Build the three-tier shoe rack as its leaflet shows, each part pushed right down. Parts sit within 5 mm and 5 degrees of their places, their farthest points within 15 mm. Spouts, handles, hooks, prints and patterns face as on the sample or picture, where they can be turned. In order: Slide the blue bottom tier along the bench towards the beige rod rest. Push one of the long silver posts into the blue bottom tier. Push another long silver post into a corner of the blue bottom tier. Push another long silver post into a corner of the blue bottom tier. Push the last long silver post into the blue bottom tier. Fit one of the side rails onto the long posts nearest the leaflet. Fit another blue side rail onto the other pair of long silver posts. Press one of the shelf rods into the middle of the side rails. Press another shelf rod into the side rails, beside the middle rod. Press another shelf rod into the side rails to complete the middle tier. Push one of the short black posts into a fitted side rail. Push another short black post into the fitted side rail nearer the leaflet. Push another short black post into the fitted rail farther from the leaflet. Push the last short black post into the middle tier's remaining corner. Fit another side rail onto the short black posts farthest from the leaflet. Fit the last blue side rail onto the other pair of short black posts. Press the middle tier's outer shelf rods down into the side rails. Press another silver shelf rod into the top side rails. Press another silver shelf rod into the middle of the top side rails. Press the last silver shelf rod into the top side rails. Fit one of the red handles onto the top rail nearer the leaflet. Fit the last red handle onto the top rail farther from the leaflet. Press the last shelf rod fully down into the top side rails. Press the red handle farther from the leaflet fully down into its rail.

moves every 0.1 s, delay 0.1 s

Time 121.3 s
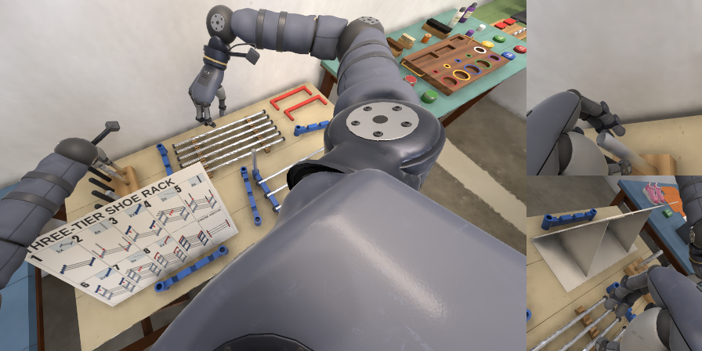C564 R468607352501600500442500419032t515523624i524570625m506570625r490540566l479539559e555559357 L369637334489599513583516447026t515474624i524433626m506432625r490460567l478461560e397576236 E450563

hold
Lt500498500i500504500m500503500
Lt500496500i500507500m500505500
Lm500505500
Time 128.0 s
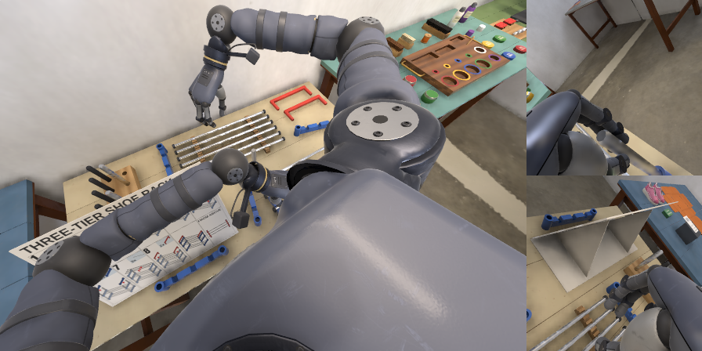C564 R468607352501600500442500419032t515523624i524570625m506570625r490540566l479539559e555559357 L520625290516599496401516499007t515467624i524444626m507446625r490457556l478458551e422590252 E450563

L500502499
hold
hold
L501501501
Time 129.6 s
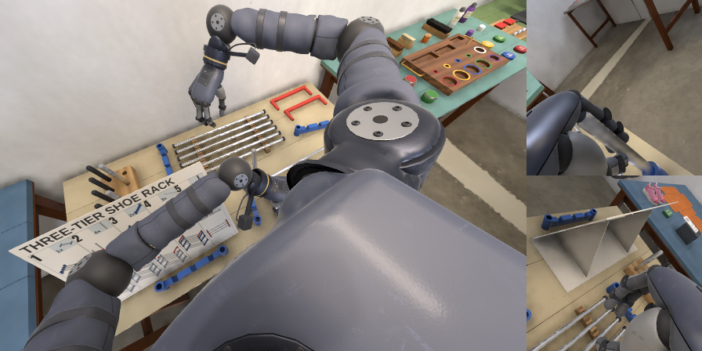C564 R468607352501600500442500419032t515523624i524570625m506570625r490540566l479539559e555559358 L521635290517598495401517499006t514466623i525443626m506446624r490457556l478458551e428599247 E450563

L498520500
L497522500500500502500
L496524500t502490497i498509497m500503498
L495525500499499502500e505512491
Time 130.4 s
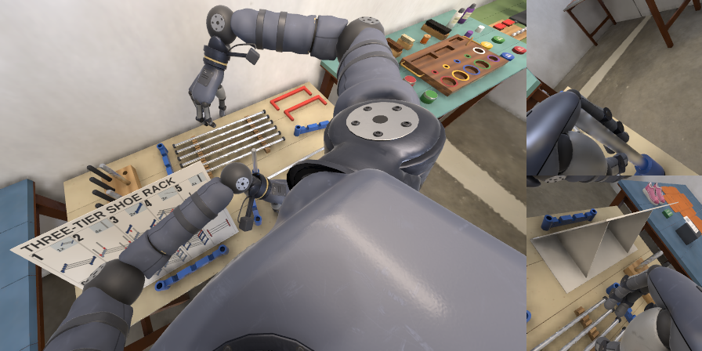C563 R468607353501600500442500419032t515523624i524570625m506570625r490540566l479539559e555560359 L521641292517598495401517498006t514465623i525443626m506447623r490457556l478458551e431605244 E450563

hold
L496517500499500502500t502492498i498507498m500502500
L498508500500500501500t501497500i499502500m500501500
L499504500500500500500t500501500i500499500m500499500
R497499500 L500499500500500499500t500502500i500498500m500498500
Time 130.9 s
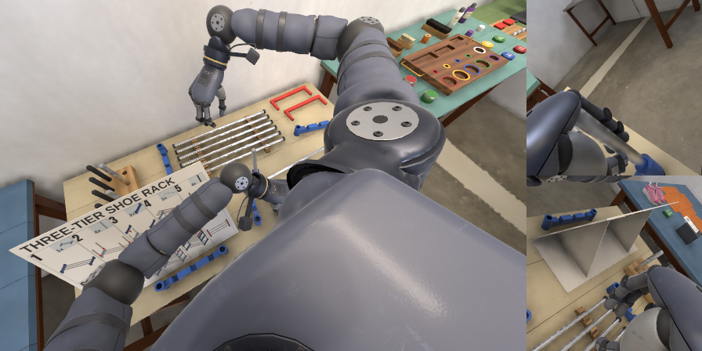C564 R468607352501600500442500419032t515523624i524570625m506570625r490540566l479539559e555559358 L521640291517598495401517498007t514466624i525442627m506446624r490457556l478458551e431605243 E450563

R483499494500505501500 L500487500t500503499i500497499m500497499
R466500488500510502500e480501504 L500473500t500504499i500496499m500496499
R452500484499514502500e470501505 L499461500t501511501i499488499m500487501r500500503l501502502
R444499482498516502500 L499456500t501509501i499490499m500487501r500501504l501502505e488473518
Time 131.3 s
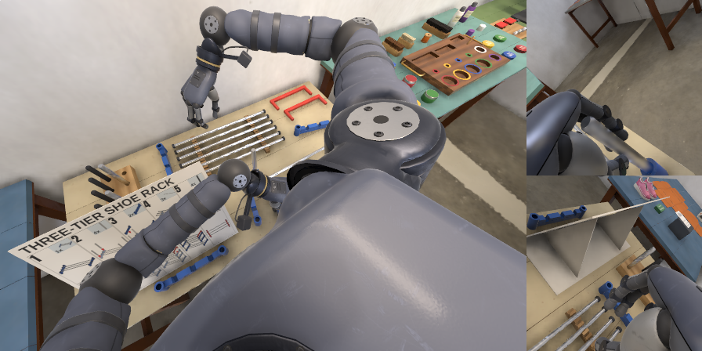C564 R458607349499600499434499425032t515523624i524570625m506570625r490540566l479539559e547560359 L521632291517598495402517498015t514470623i525438626m506442623r490457556l478458551e429602246 E450563

R442500481498517503500 L499459500t501505501m500490502r500502507l500501504e485467520
R442501480498517503500 L497466499i499499500r500501504l500501503e484466517
R442500480498517503500 L484477496r500499503l500500502e474468506
R441499480499518503500 L467487494r500500502e466477492
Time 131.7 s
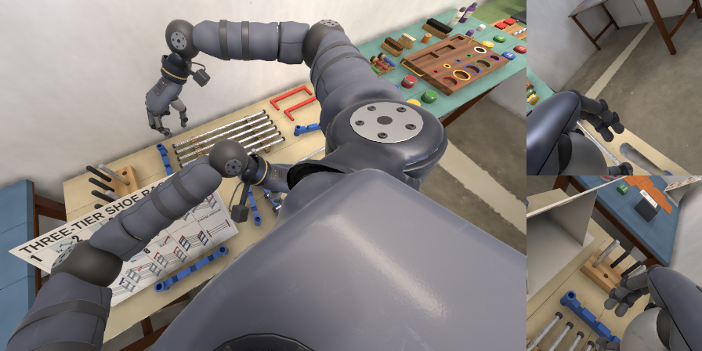C564 R432607341495600497417494444032t515523624i524570625m506570625r490540566l479539559e529562359 L519616290517598495402517499033t514477624i524429625m506430625r490459563l478461556e421588252 E450563

R440500480499518503500 L452494491r500500502l500500502e458479480
R440500480498517503500 L445496490e457482472
R441500480498517503500 L445497490r500501501l500500502e463490467
R442500481499518503500 L449497491r500501501l501500501e470495467
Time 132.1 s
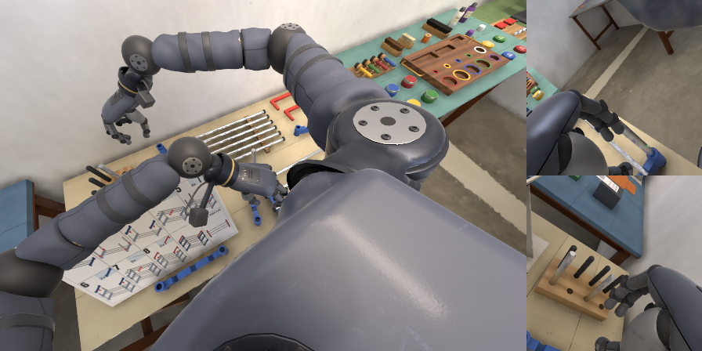C564 R407607333491600495406490467032t515523624i524570625m506570625r490540566l479539559e509562355 L499613287518598496402518498032t515477624i523430625m506430626r490459565l478461558e404581241 E450563

R444500481499519504500 L460498492r500501501l501500501
R447504482498519504500 L471498494
R457517486498517503500 L485499497
R469530490499514502500
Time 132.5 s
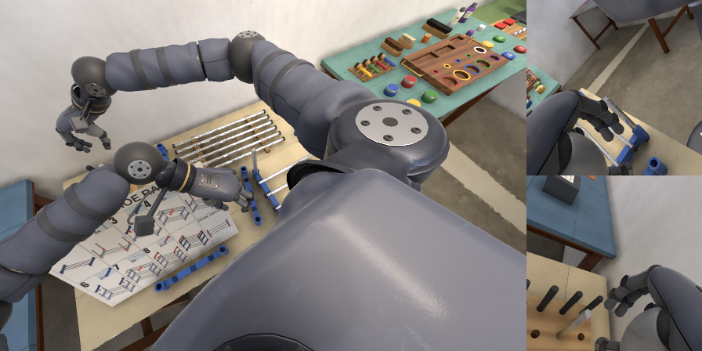C564 R383608325486599496401485494032t515523624i524570625m506570625r490540566l479539559e490563346 L483612284518598495402518498032t515477624i523430625m506430626r490460566l479461559e397579232 E450563

R483534495500508502500
R493529499500503501500 L501501501
R499517501
R500506500
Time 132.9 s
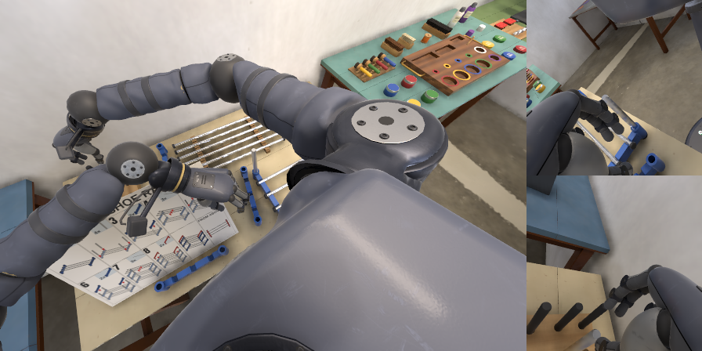C564 R376620323484599496401484503032t515523624i524570625m506570625r490540566l479539559e486569341 L482612284518598495402517498032t515477624i523430625m506430626r490460566l479461559e397579232 E450563

hold
hold
R500513501t500503500i500497500m500497500
R499527502t500504499m500498499
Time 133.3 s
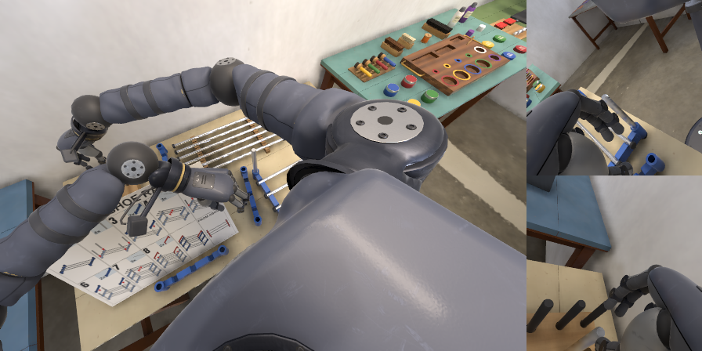C564 R376621323484599497401484504032t515523624i524570625m506570625r490540566l479539559e486570341 L482612284517598495402517498032t515477624i523430625m506430626r490460566l479461559e397579233 E450563

R499538501t500502500m500498500
R500542501t500503500i499498500e499517490
R501535500500501501500t500500501i500499500
R500524500
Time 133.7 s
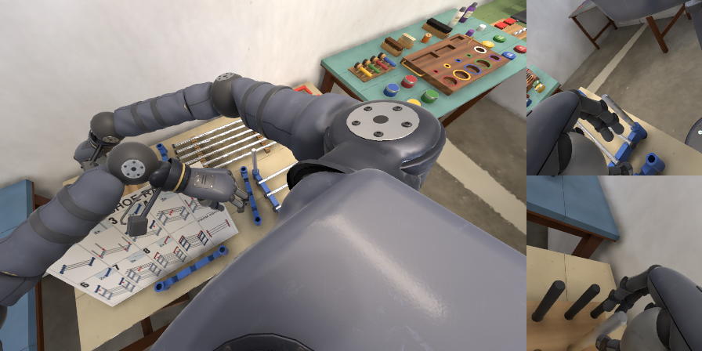C564 R376636324484599496401484503026t515527624i524567625m506568625r490540566l479539559e485577337 L482612284517598495402517498032t515477624i523430625m506430626r490460566l479461559e397579232 E450563

R500518500500500500500i500501500
R500515500
R500508500
hold
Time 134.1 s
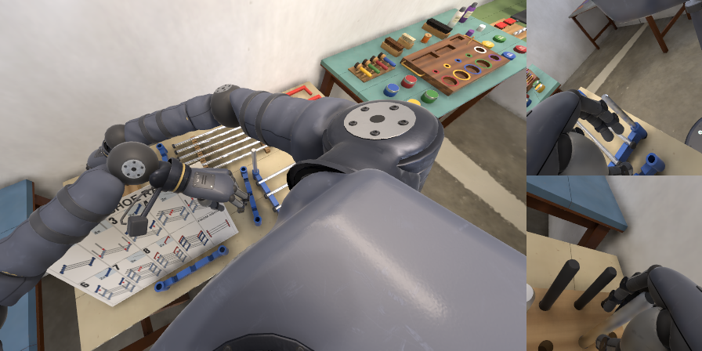C564 R376645324484599496401484504026t515526625i524567625m506568625r490540566l479539559e484581334 L482612284517598495402517498032t515477624i523430625m506430626r490460566l479461559e397579233 E450563

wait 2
R500500500
Rt500507499i500495500m500495500
hold
Ri500494500m500495500
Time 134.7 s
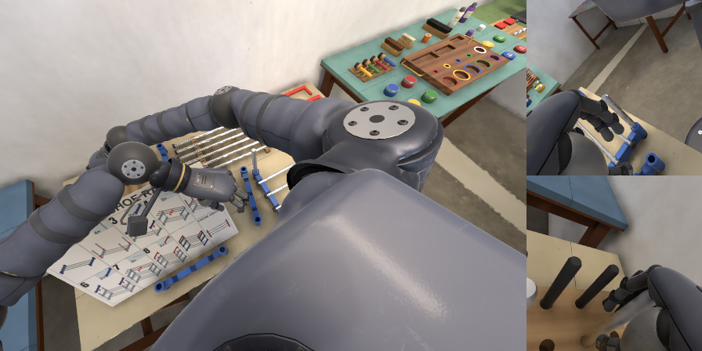C564 R376646324484599496401484504024t515528625i524567626m506567625r490540566l479539559e484581334 L482612284517598495402517498032t515477624i523430625m506430626r490460566l479461559e397579232 E450563

Rt500504500i500494500m501495500
Ri500494500m501495500
Rt500498500i500494500m500495500
Ri500500499m500497500
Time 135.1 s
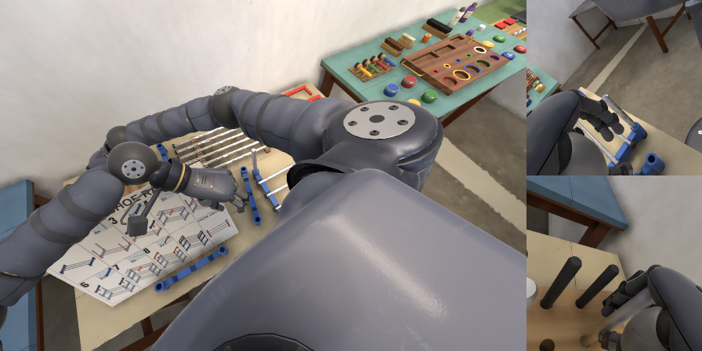C564 R376646324484599496401484504011t515533625i524559626m507559625r490540566l479539559e484581334 L482612284517598495402517498032t515477624i523430625m506430626r490460566l479461559e397579232 E450563

Rt500506499i500498499m500499499
Rt501512497i499497499m500499499r500500498l500500498
Rt501512497i499495499m500498499r500500497
Rt501508498r500500497l501500497
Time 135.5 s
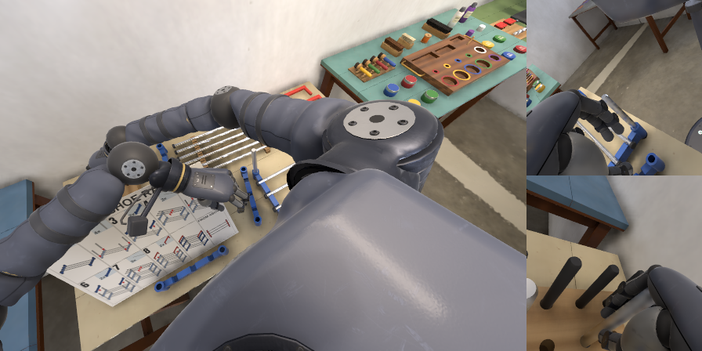C564 R376646324484599496401484504009t515534624i524558626m507559625r490540565l479539558e484581334 L482612284517598495402517498032t515477624i523430625m506430626r490460566l479461559e397579232 E450563

Ri499495498m499497498r500500497
Rr500500497l501501498
Rr500500497l500500498
Rr500500497l500500498
R500492500t501509497i499495498l500500498
R500479500r500501497l500501498
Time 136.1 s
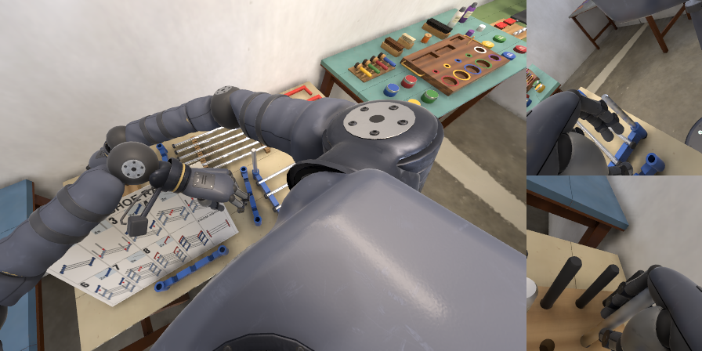C564 R376646324484599496401484504009t515534624i524558625m506558624r490540560l479540554e484581334 L482612284517598495402517498032t515477624i523430625m506430626r490460566l479461559e397579232 E450563

R502467501499501500500i499494498l500501498
R506463502497502500500
R517466506493504499500r499501499l500501499e518485521
R532473510489507498500m500497499l500501499e531488527
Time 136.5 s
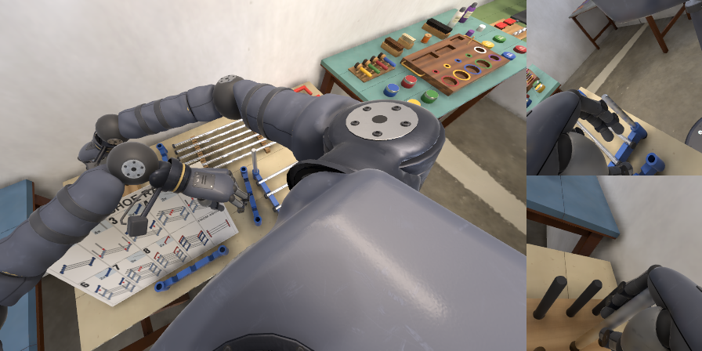C564 R377634324484599495401484506008t515535624i524557625m506558624r491541557l479541552e487577339 L482612284517598495402517498032t515477624i523430625m506430626r490460566l479461559e397579233 E450563

R546483516486509498500t501510497r499502499
R555493519485510498500i498493498
R560499520486511497500m500496499
R562501519487513497500
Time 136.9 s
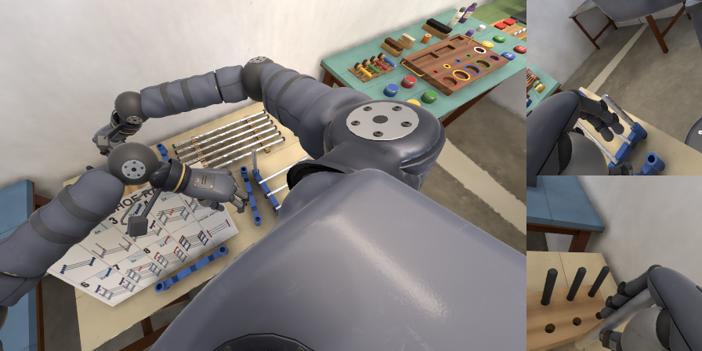C564 R395626329484596479403488521008t515535624i524557625m506558625r490542556l478542551e505574350 L482612284518598495402517498032t515477624i523430625m506430626r490460566l479461559e397580232 E450563

R562502519488514497500e563496515
R562502519489514497500
R562502519489515497500
R562502519490517496500
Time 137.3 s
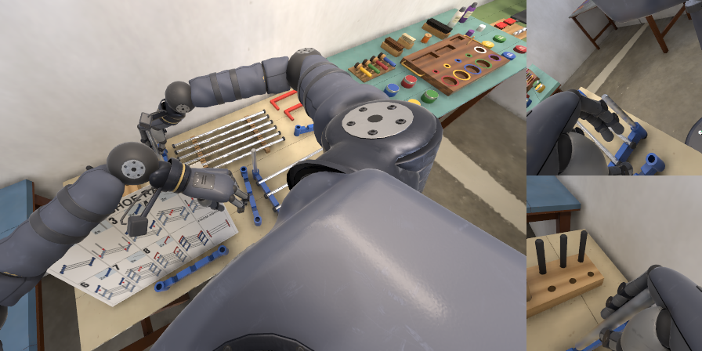C564 R425626338481592465410498544008t515535624i523557626m506558625r490543556l478542551e539573357 L482612284518598495402517498032t515477624i523430625m506430626r490460566l479461559e397580232 E450563

R562501518491518495500
R561501518492518495500
R561502518492519495500
R561501518493520494500
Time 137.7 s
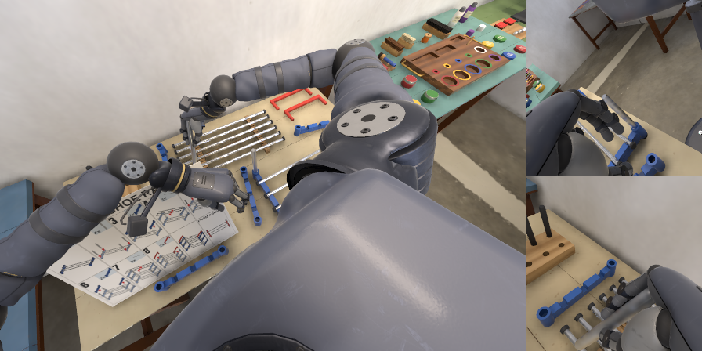C564 R448626345476588459423509564008t515535624i523557626m506558625r490543556l478542551e558568355 L482612284518598495402517498032t515477624i523430625m506430626r490460566l479461559e397580232 E450563

R561501518495520493500
R561501517496521493500
R561500517496522493500
R560500517497522492500
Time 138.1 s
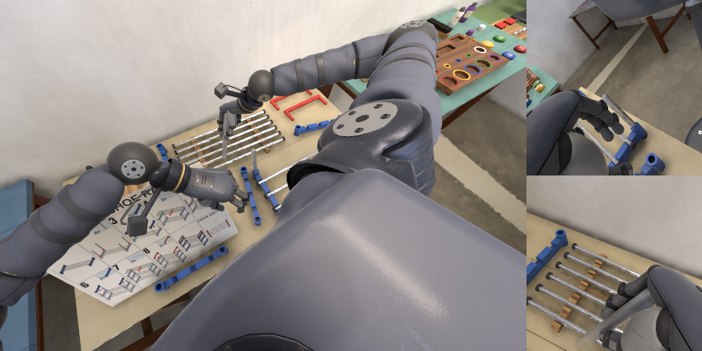C564 R475626352471587460448521583008t515535624i523557626m506558625r490543556l478542551e579555348 L482612284518598495402517498032t515477624i523430625m506430626r490460566l479461559e397580232 E450563

R560500517498523491500
R560500517499523491500e526472476
R560500517499524490500
R559500517500524490500
